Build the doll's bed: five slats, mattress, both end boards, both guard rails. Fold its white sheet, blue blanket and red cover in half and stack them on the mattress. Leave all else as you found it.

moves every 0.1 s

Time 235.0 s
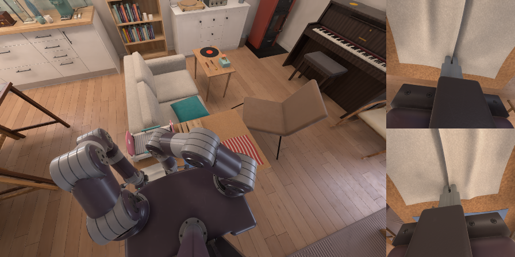C559 R466733301500600500470500595002e470606299 L418733287500600500531500405002e410608300

hold
hold
R501501500
hold
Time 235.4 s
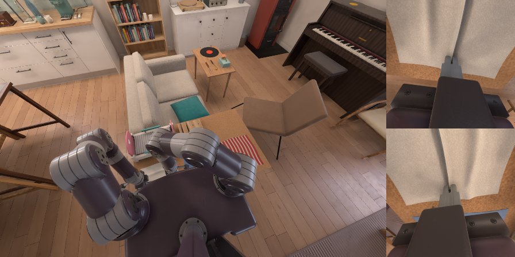C559 R466733301500600500470500595002e470606299 L418733287500600500531500405002e410608301

hold
hold
R501496500 L500496500
R501490500 L500490500
R501483500 L501482500
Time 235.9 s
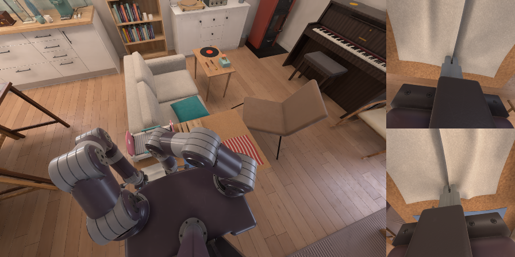C559 R466731301499600500470500595002e470604299 L418732287500600500531500405002e410606300

R502478499 L502476499
R502475499 L501474499
R501475499 L501475499
R501475500 L501475499
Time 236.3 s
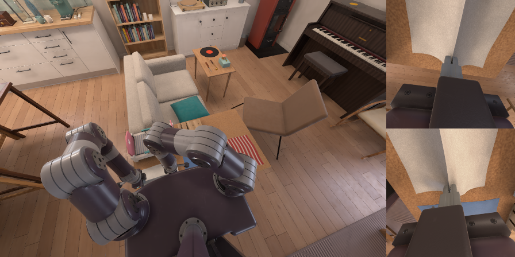C559 R466721301499600500470500595002e471595299 L418721287500600501531501405002e411596299

R501475500 L501475499
R501475500 L500475500
R501475500 L500475500
R501475501 L501475500
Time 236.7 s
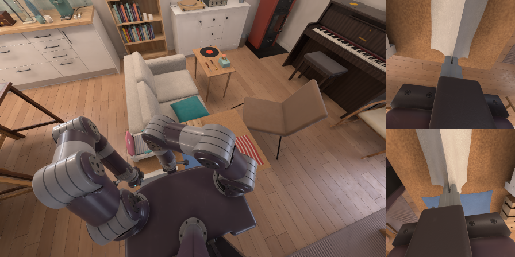C559 R466711301499600500470499595002e474584298 L418711287500600501531501405002e412585297

R501476502 L501475501
R501476503 L500475503
R500476505 L499475504
R499476506 L499475504
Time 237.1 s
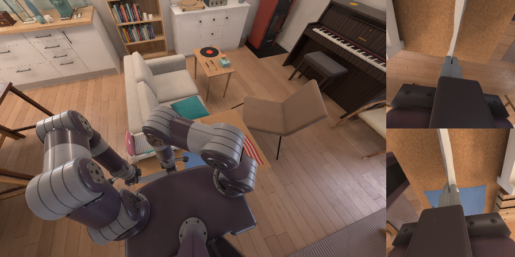C559 R465700303499600500470499595002e478575297 L418700288500600501531501405002e414574293

R499477506 L499476504
R500479505 L499479504
R500482504 L499481504
R501484504 L500483503
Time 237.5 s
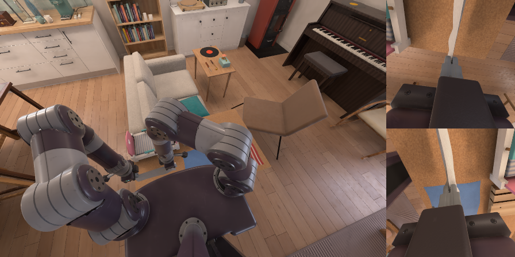C559 R465691305499600500470500595002e482567297 L417691290500600501531500405002e417564290

R501485505 L499485503
R501487503 L499486503
R500487502 L500486503
R500487502 L500486502
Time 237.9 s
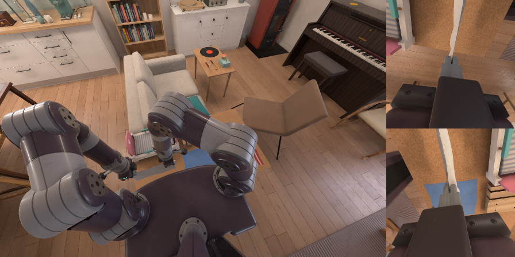C559 R464685307499600500470500595002e485562297 L417685292500600500531500405002e419558287

R500488503 L500487502
R501491502 L500490502
R502495501e468485517 Le501496500
L500498500
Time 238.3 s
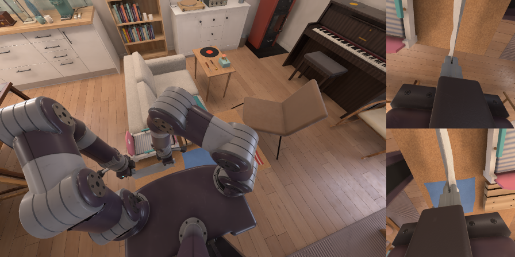C559 R463681308499600500470500595002e484558298 L416682293500600500531500405002e420555286

hold
hold
hold
hold
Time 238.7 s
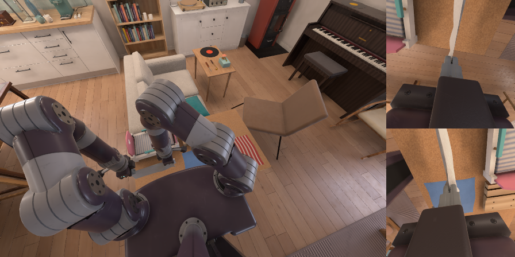C559 R464682308499600500470500595002e480557300 L416682292500600500531500405002e420555286

R502499499
hold
hold
hold
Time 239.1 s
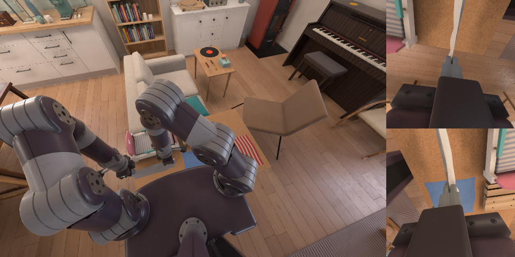C559 R464682308499600500470500595002e480557300 L416682292500600500531500405002e420555286

hold
hold
hold
hold
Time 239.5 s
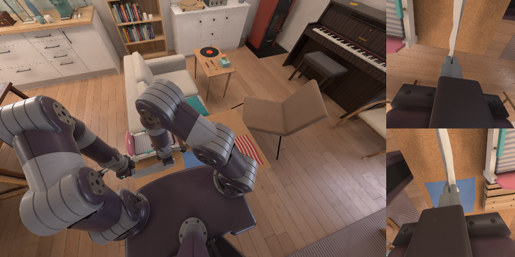C559 R464682308499600500470500595002e480557300 L416682292500600500531500405002e420555287

hold
hold
R500499505e496499505 L500498505501500500500
R498498511501500501500 L498496512
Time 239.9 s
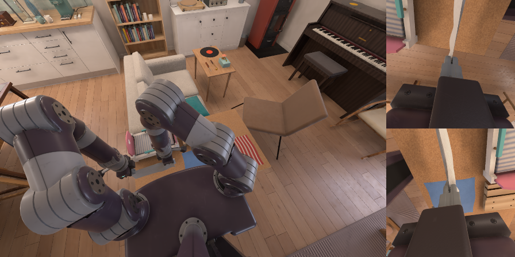C559 R464682309500600500470500595002e479557301 L416682293501600501531501405002e419556288

R496496519502500501500 L496495520502500501500
R495496524503500501500 L495495525503500501500
R494494527503500501500 L494494527504500501500
R494494527503500501500 L494494526503500501500
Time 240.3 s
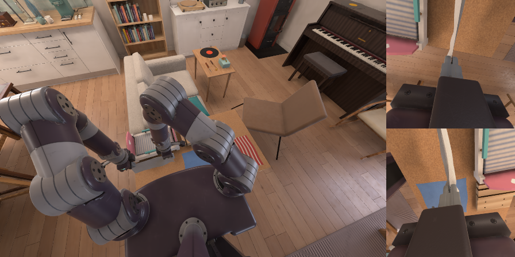C559 R461682318498600503470497595002e481558305 L414682303500600504531504405002e418555294

R494494526504501501500 L494494527503500502500
R494494525504500501500 L495494526503500502500
R495495521503500501500 L496495521503500501500
R496496517 L496496516
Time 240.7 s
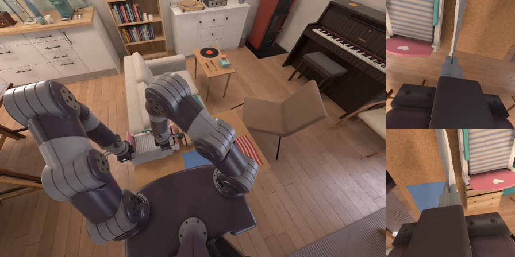C559 R459680328497600507470492595002e483558309 L411680314498600508531508405002e419554297

R497497514502500500500 L497497514502500500500
R497498514502500500500 L497497515503500500500
R497498515503500501500 L496497516503500501500
R497498515503500501500 L496497517503500501500
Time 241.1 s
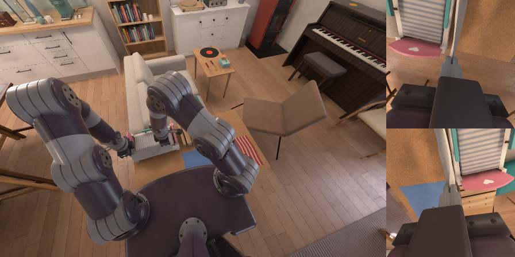C559 R457679335496599510470490595002e483559311 L410679320496599511531512406002e419554299

R496498516503500501500 L496497518503500500500
R495498520503500501500e500504507 L495497521503500500500e500503502
R494499525504500502500 L493497526504500501500e501506500
R494499527505500502500 L491497530505500502500e503507500
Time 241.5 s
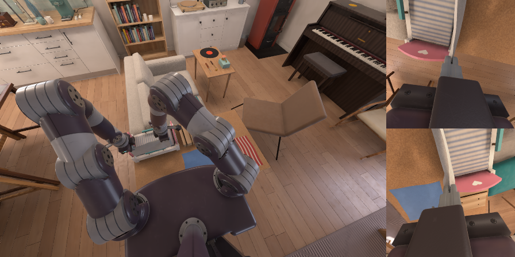C559 R455680344495599514470485594002e484562314 L408680327497599515530515406002e418556301

R493497527505500502500 L490493537506500502500
R494499527505500501500 L489495539506500502500
R493499527505500501500 L489496538505500503500
R492499528505500502500 L491497533505500502500
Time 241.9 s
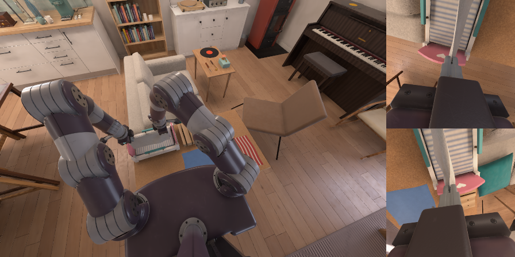C559 R451679356493598520471479593002e484565318 L404679340494597522530523407002e418558303

R493500528505500502500 L492498530504499502500
R493501527505500502500 L493500528504499502500
R493503526505500502500 L494502528504500502500
R494506524505500502500 L494505526504500502500
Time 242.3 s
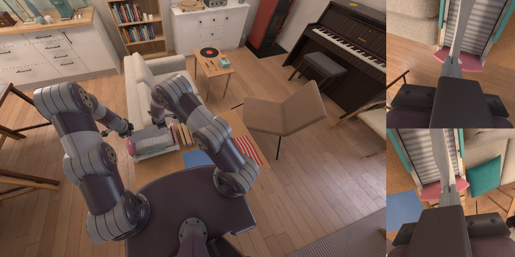C559 R448680368491596526471472592002e484570322 L401680353492596527529528409002e418563306

R494509522504500501500 L494508523504500501500
R495512520503500501500 L495510521503500501500
R495514519503500501500 L495512519503500501500
R496512516503500501500 L496512515503500501500
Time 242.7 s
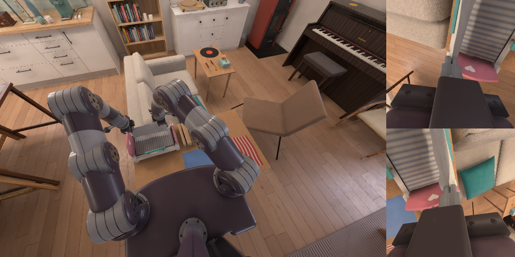C559 R445685377490595530472468590002e483577326 L398684362491595531529533410002e417570311

R497509511503500501500 L497509511
R498504505 L499504506502500501500
R500501501
hold
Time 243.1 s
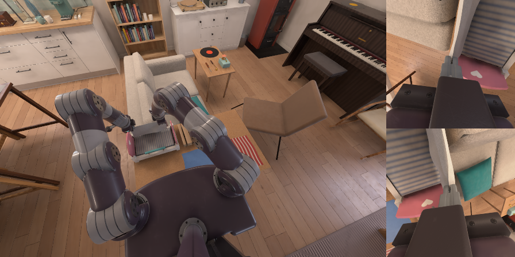C559 R444688380489594533472466590002e482581327 L397687365490594533529535411002e417573312

hold
hold
R501499499
hold
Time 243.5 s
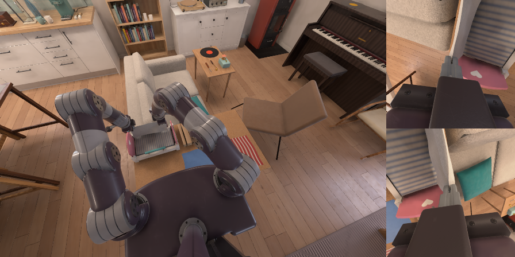C559 R444688380489594533472466590002e482581328 L397687365490594534529535411002e417573312

hold
hold
hold
L501499498
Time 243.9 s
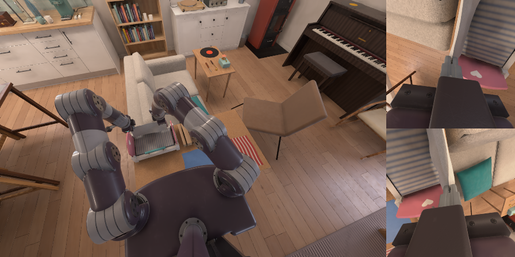C559 R444688380489594533472466590002e482581328 L397687365490594534529535411002e417573312

hold
hold
L501499498500500500500
hold
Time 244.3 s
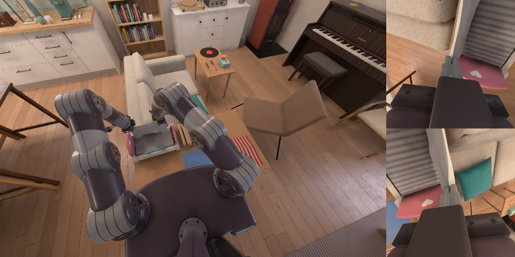C559 R444688380489594533472466590002e482581328 L397687365490594533529535411002e416573312

L501499499
hold
hold
hold
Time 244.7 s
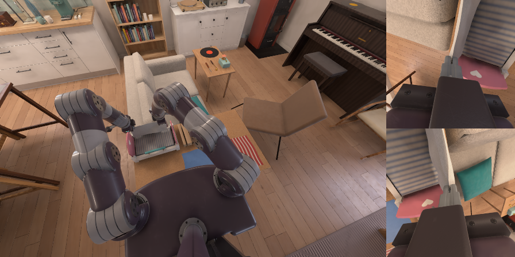C559 R444688380489594533472466590002e482581328 L397687365490594533529535411002e416573312

hold
hold
hold
hold
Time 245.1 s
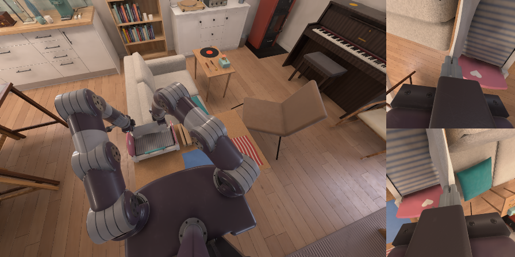C559 R444688380489594533472466590002e482581328 L397687365490594533529535411002e416573312

hold
hold
hold
R501502500 L501502499
R501505500501500501500 L501505500501500501500
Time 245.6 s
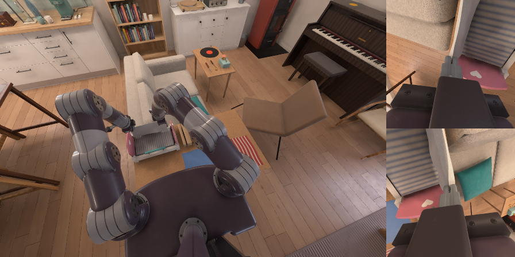C559 R444688380489594533472466590002e482582328 L397687365490594533529535411002e416574312

R501507500503500501500 L501506500502500501500
R502507498504500501500 L501507498503500501500
R503507495505501501500 L502507494505500501500
R504506491505501501500 L504508489506500501500
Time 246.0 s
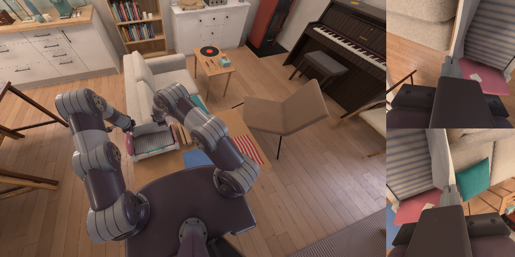C559 R445687379488592538473460588002e482579326 L397686365488593535529537412002e417572312

R504505490505500502500 L504507487508501501500
R504506489505500502500 L505509486509501501500
R504507489504500501500 L505509487511501501500
R504507490504500501500 L506511484513501502500
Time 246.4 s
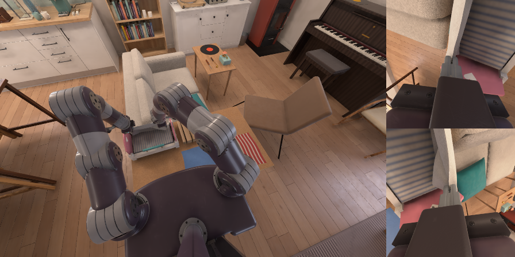C559 R446683375486589544474454585002e484575321 L398682361482591537528541413002e419567310

R505508490505500501500 L507510485515502500500
R505506490505500502500 L505506488512503497500
R504507489505500502500 L502505491
R504507490504500501500 L500504493507505494500
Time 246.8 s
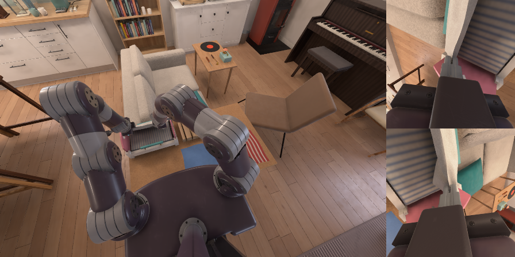C559 R447676371483585550475447581002e487571314 L400675357478587544527549417002e422560306

R502504494503500501500e481488512 Le516549423
R501501498e478483518 Le515546428
Re485489513 Le514544431
Le514545431
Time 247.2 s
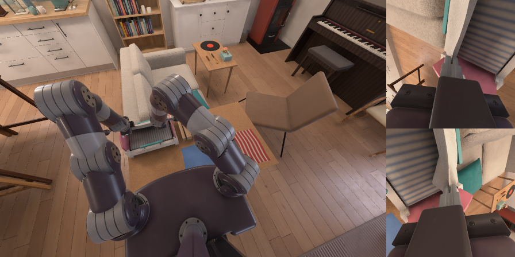C559 R447675370483584552475446580002e484566317 L400673357478587544527549417002e423559304

Le515545430
Le515545430
Le515545430
Le506513478
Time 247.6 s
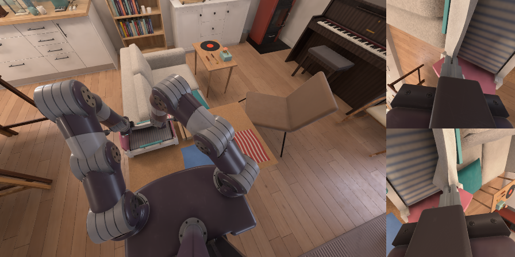C559 R447675370483584552475446580002e483566317 L400673357478587544527549417002e422559304

Le506513478
L501499499500500500500
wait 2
R501499499
L501499500500500501500e499499506
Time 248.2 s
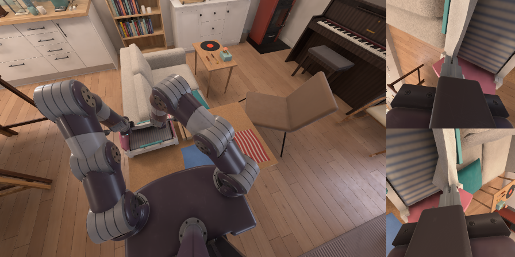C559 R447675370483584552475446580002e483566317 L400673357478587544527549417002e422559304

R502501498501500500500 L502501498
R502503496 L502503496499501502500
R502506494502500500500 L502507493498502503500
R503505493503500500500 L502507491498502503500
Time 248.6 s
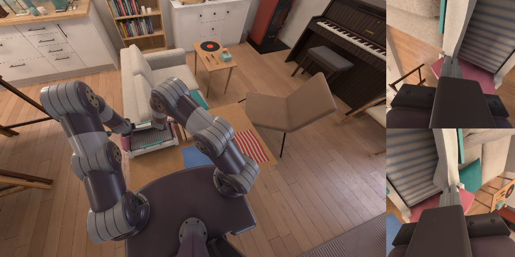C559 R447678369483583553475445579002e482569317 L400677355476587543525548416002e423561306

R503506492503500501500 L503508490498502503500
R503507491 L503508490498502504500
R504508490501500501500 L504508491498501504500
R504508490502500501500 L504509490498500503500
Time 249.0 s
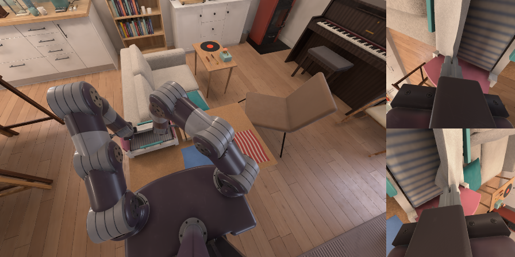C559 R448682365482581555476442578002e480571316 L401680352473587541520547414002e423564309

R504508491 L504509490498500503500
R504508492502500500500 L503508490499500503500
R504508491 L503508490498500503500
R504507491501500501500 L504508490498500503500
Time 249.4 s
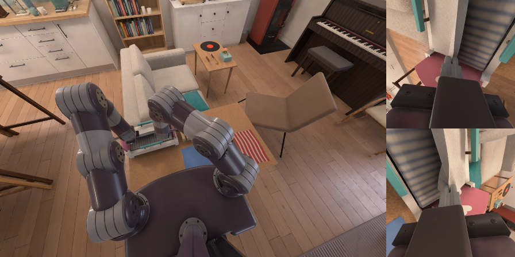C559 R449685362482580557476440576002e478574314 L402684348470587539519545413002e424566311

R504507491502500501500 L504507490
R504507491 L504508490499500501500
R503507491502500500500 L504508490
R503508491502500500500 L504508490499500500500
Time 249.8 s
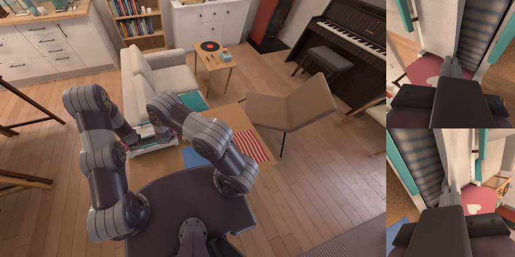C559 R451689358481579559476438575002e477577313 L404688344468587537518544412002e425569313

R503507492502500501500 L503508491499500500500
R504507492502500501500 L503508491
R504506493 L503506492499500501500
R502504495 L503504494
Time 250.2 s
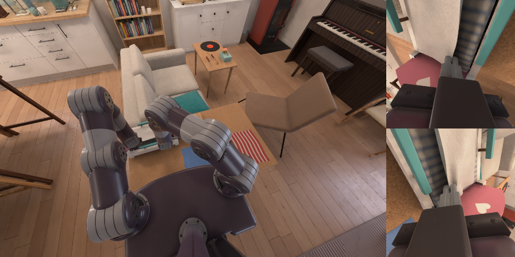C559 R452692355481577561477436573002e475580311 L405692340468588536518543411002e425572315

hold
L501500499
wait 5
L501499500
hold
hold
R502499499
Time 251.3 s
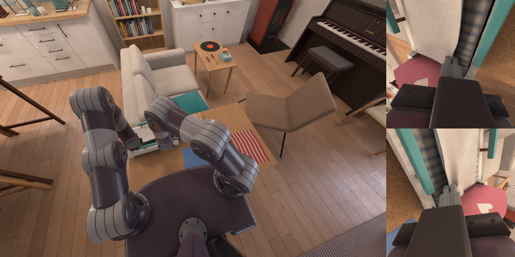C559 R452693355481577561477436573002e475580311 L405693340468588535518542411002e425573315

R502500498 L501499498
R502501497 L501500497
R502501497 L502501497
R501500497 L502501497
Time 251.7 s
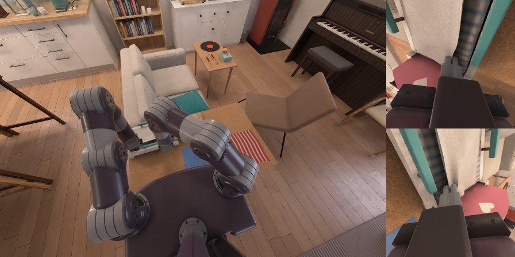C559 R452693354481577561477436573002e475581311 L405693339468588535518542411002e425573315

R501500498
hold
R501499499
L501499499
R501499499501500500510 L501499499500500500510
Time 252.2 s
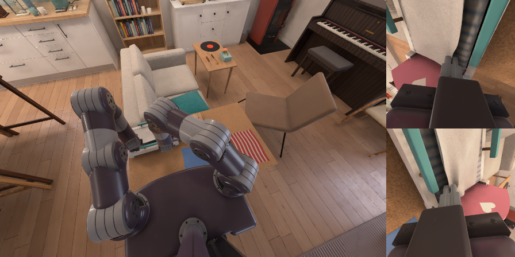C559 R452693353481577561477436573002e474581310 L405693339468588535518542411002e425573315

R501499500501500500507 L501499499500500500507
R501498499500500500506 L500498499500500500509
hold
R500498499 L501498500
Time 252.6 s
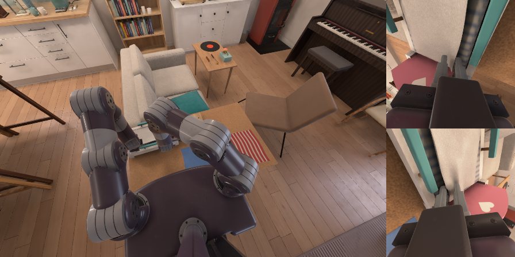C559 R452693353481577561477436573015e474581310 L405693339468588535518542411016e425573315

L501498500
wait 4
L501499499
hold
hold
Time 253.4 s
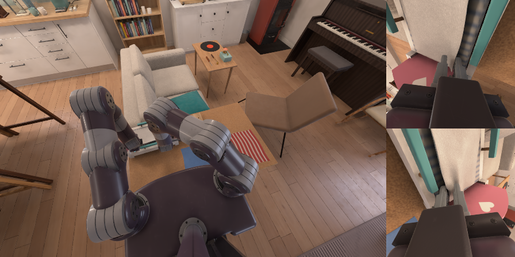C559 R452693353481577561477436573015e474581310 L405693339468588535518542411016e425573315

R502499497 L502499496e499500504
R503498493 L503498493
R504497490 L504496491
R505495488 L505495488
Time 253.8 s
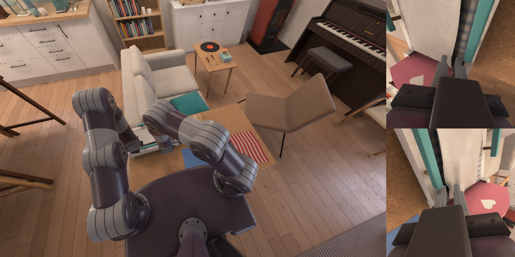C559 R453694350481577561477436573016e474582309 L406694336468588535518542411016e425574316

R504491489499500500500 L504491489
R504489490 L504490490499499500500
R503487492498500500500 L503488491
R503487493 L503487492499500500500
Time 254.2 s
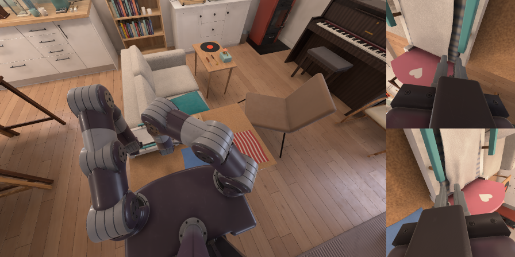C559 R454690347481578559477438575016e475577306 L408690332468588534519541411016e426570314

R504487493498500499500 L503486493498500499500
R503486493498500499500 L503486493
R502486493497500499500 L503486493498499499500
R503487494495500498503 L503486494498499499503
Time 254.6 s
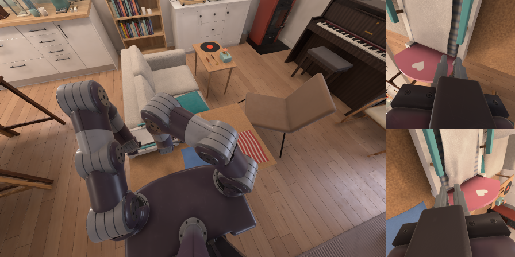C559 R455684344482581556476441577016e477570304 L409684329469590532520539410017e427564310

R502486495494500498500 L502486495497500498500
R502486496494500498504 L502486495497499498500
R502486496494500498500 L502486496497499498500
R502486495494500498500 L502485496497499498504
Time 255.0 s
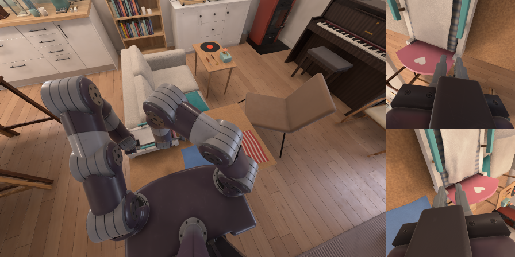C559 R456678342484586549474449582021e481563304 L409678328471592528522534409023e428557305

R502486495494500498500 L502485495497499498500e501485486
R502486496494500498503 L502486495496499497500
R502488497495500499500 L502489496e501489489
R502491498497501499500 L502492497498500499500
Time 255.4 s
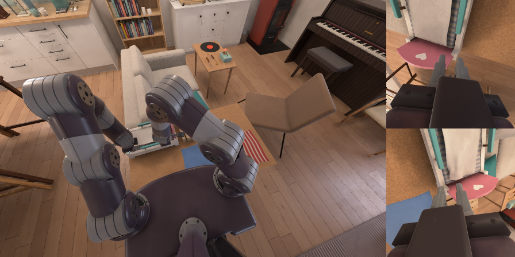C559 R456673341486590542473456585024e484556303 L410673326474594524524530408023e429551300

L501495498e501496496
L501498499
Le499500500
R501499499 Le499500500
Le499500500
Le499500500
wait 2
